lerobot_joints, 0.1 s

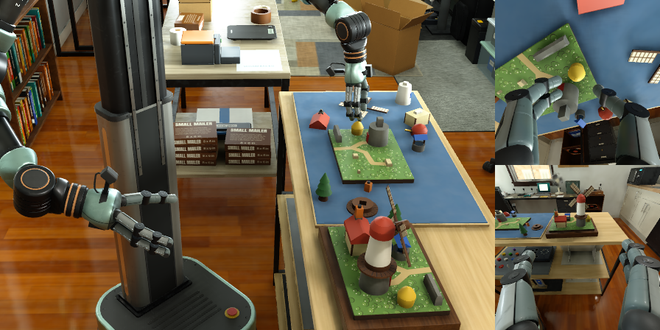R joints -17 40 82 129 -50 -18, 461 -327 190, 65 70 -29, 74 -67 3, 126, tips 0 -75 146, 12 74 147, -12 74 147. L joints -27 45 106 35 -66 -59, 334 434 95, 18 5 -98, -30 95 0, 46, tips 0 32 146, 12 -31 146, -12 -31 147. Torso joints 945. Base. Camera 1186 -832 862, -60 59 -53, 70 72 0
{"right_j1.pos": -16.6, "right_j2.pos": 40.1, "right_j3.pos": 82.0, "right_j4.pos": 128.6, "right_j5.pos": -49.7, "right_j6.pos": -17.6, "right_grip.pos": 100, "right_thumb_x.pos": 0.0, "right_thumb_y.pos": -74.9, "right_thumb_z.pos": 145.6, "right_index_x.pos": 11.5, "right_index_y.pos": 73.6, "right_index_z.pos": 146.7, "right_middle_x.pos": -11.5, "right_middle_y.pos": 73.6, "right_middle_z.pos": 146.7, "left_j1.pos": -26.6, "left_j2.pos": 44.7, "left_j3.pos": 106.1, "left_j4.pos": 35.1, "left_j5.pos": -66.1, "left_j6.pos": -58.9, "left_grip.pos": 37, "left_thumb_x.pos": 0.0, "left_thumb_y.pos": 32.0, "left_thumb_z.pos": 145.6, "left_index_x.pos": 11.5, "left_index_y.pos": -31.0, "left_index_z.pos": 146.5, "left_middle_x.pos": -11.5, "left_middle_y.pos": -31.3, "left_middle_z.pos": 147.1, "t1.pos": 944.9, "forward.pos": 0.0, "left.pos": 0.0, "turn_left.pos": 0.0}

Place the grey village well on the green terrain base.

{"right_j1.pos": -16.6, "right_j2.pos": 40.1, "right_j3.pos": 82.0, "right_j4.pos": 128.5, "right_j5.pos": -49.7, "right_j6.pos": -17.6, "right_grip.pos": 100, "right_thumb_x.pos": 0.0, "right_thumb_y.pos": -74.9, "right_thumb_z.pos": 145.6, "right_index_x.pos": 11.5, "right_index_y.pos": 73.6, "right_index_z.pos": 146.8, "right_middle_x.pos": -11.5, "right_middle_y.pos": 73.6, "right_middle_z.pos": 146.8, "left_j1.pos": -25.6, "left_j2.pos": 47.7, "left_j3.pos": 109.9, "left_j4.pos": 33.3, "left_j5.pos": -68.9, "left_j6.pos": -47.8, "left_grip.pos": 37, "left_thumb_x.pos": 0.0, "left_thumb_y.pos": 31.6, "left_thumb_z.pos": 145.5, "left_index_x.pos": 11.5, "left_index_y.pos": -31.1, "left_index_z.pos": 146.4, "left_middle_x.pos": -11.5, "left_middle_y.pos": -31.4, "left_middle_z.pos": 147.0, "t1.pos": 944.8, "forward.pos": 0.1, "left.pos": 0.0, "turn_left.pos": 0.0}
